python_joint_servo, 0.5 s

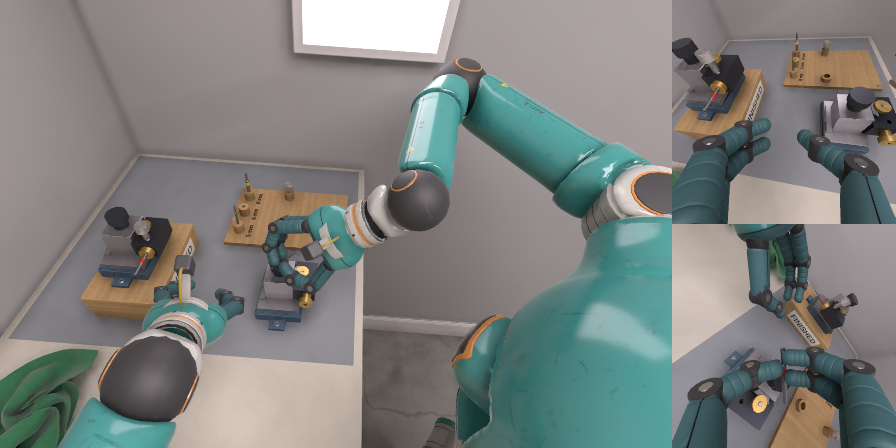R joints 106 51 -71 135 46 -80 118, 463 22 149, 67 38 -64, 74 -24 63, 0, tips 0 -10 129, 12 6 130, -12 8 131. L joints 80 78 -55 126 67 -45 110, 528 111 120, 54 -55 -64, -78 -61 -14, 28, tips 0 23 145, 12 -22 146, -12 -22 146. Torso joints 428. Base. Camera 224 253 587, 35 -59 -73, -83 -56 4
right.servo_j([1.850, 0.891, -1.239, 2.360, 0.796, -1.397, 2.068])
right.gripper.move(0.000)
right.move_thumb(0.000, -0.010, 0.129)
right.move_index(0.012, 0.006, 0.130)
right.move_middle(-0.012, 0.008, 0.131)
left.servo_j([1.394, 1.366, -0.954, 2.199, 1.177, -0.779, 1.923])
left.gripper.move(0.028)
left.move_thumb(0.000, 0.023, 0.145)
left.move_index(0.012, -0.022, 0.146)
left.move_middle(-0.012, -0.022, 0.146)
torso.move(0.428)
base.move(0.000, 0.000, 0.000)

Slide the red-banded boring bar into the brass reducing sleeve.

right.servo_j([2.043, 0.613, -1.302, 2.259, 1.135, -1.540, 1.805])
right.move_thumb(0.000, -0.005, 0.126)
right.move_index(0.012, 0.003, 0.128)
right.move_middle(-0.012, 0.003, 0.128)
left.servo_j([1.391, 1.361, -0.958, 2.196, 1.174, -0.778, 1.923])
left.gripper.move(0.029)
left.move_index(0.012, -0.023, 0.146)
torso.move(0.430)
